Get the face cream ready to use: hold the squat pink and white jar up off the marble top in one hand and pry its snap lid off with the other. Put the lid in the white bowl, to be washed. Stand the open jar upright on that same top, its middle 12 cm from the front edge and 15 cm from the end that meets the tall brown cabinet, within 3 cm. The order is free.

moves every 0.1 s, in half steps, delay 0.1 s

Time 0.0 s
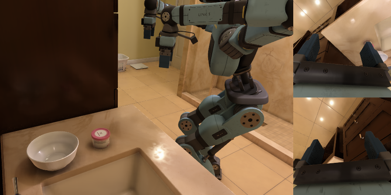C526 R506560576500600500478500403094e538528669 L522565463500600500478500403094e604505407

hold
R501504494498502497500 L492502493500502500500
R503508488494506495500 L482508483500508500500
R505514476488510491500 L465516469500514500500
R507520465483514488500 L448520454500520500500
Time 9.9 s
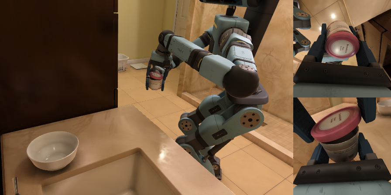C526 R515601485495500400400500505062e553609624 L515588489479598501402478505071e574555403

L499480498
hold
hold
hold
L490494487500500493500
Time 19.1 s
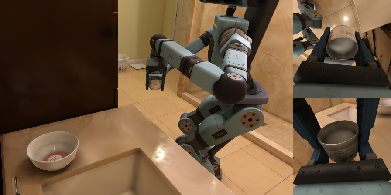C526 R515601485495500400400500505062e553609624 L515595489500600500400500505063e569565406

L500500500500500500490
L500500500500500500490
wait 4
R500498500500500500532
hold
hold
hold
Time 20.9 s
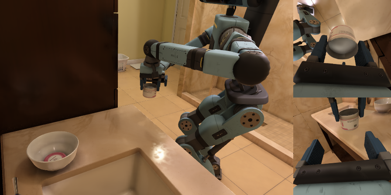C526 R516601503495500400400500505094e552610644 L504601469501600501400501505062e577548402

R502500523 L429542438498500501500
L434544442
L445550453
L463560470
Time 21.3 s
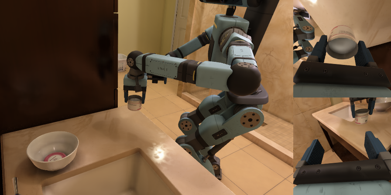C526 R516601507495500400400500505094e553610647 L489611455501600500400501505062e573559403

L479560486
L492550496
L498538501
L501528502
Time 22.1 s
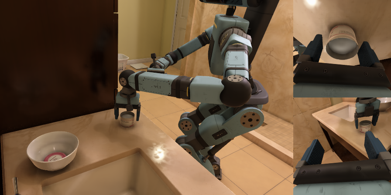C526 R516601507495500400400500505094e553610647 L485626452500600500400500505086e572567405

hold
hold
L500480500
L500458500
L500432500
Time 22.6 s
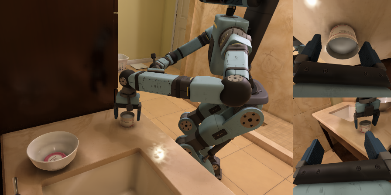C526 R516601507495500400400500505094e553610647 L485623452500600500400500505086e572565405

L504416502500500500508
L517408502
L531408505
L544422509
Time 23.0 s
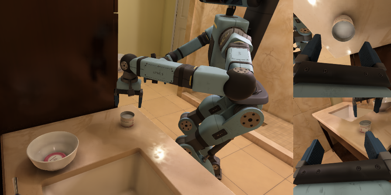C526 R516601507495500400400500505094e553610647 L487605453500600500400500505086e575554402

L552438509
L543458508
L529474506
L514488502
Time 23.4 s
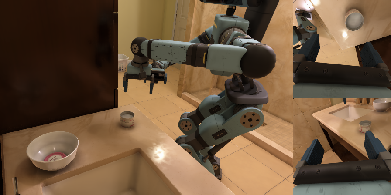C526 R516601508495500400400500505094e553610647 L497592455500600500400500505094e582536401

hold
hold
hold
hold
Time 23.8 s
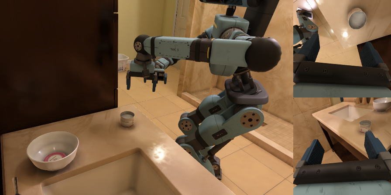C526 R516601507495500400400500505094e553610647 L498591455500600500400500505094e582535401

hold
hold
hold
hold
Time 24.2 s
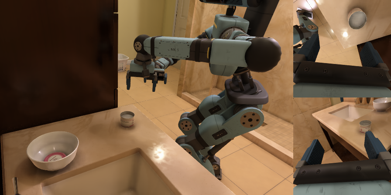C526 R516601507495500400400500505094e553610647 L498591455500600500400500505094e582535401

hold
hold
hold
hold
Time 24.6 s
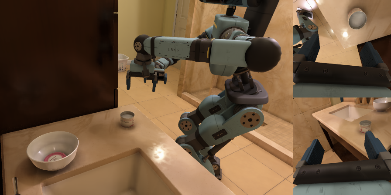C526 R516601507495500400400500505094e553610647 L498591455500600500400500505094e582535401

done
